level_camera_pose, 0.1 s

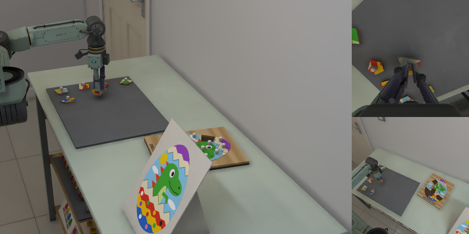R -289 889 1911, 0 100 0, -15 0 -99, 9. Base. Camera 1766, 1 47 88, 100 -2 0
R428722728500600500485500401009 B500500500

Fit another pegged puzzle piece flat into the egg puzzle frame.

R432717723500600500488500401000
